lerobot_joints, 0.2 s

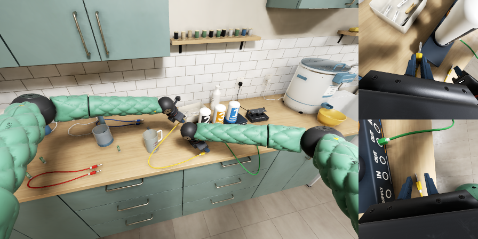R joints 72 25 -98 96 -131 102 139, 777 -85 63, 25 -50 -83, -90 -44 0, 32. L joints 82 38 -100 95 -117 43 31, 903 73 157, 46 -36 -81, -62 -79 0, 13. Torso joints 893. Base. Head 6 38. Camera 155 10 755, 78 8 -62, 10 -99 0
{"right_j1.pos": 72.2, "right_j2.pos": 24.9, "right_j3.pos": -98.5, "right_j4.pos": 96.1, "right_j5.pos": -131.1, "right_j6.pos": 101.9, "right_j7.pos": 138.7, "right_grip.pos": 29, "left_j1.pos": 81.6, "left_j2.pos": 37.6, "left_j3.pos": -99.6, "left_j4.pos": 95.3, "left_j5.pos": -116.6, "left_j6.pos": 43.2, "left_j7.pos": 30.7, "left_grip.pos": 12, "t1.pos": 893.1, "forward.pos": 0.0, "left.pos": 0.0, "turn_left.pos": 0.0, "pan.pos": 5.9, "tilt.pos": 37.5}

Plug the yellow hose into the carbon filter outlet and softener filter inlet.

{"right_j1.pos": 71.7, "right_j2.pos": 22.8, "right_j3.pos": -99.3, "right_j4.pos": 96.5, "right_j5.pos": -132.5, "right_j6.pos": 100.7, "right_j7.pos": 137.3, "right_grip.pos": 29, "left_j1.pos": 81.6, "left_j2.pos": 37.6, "left_j3.pos": -99.6, "left_j4.pos": 95.3, "left_j5.pos": -116.6, "left_j6.pos": 43.2, "left_j7.pos": 30.6, "left_grip.pos": 0, "t1.pos": 893.1, "forward.pos": 0.0, "left.pos": 0.0, "turn_left.pos": 0.0, "pan.pos": 5.8, "tilt.pos": 37.5}
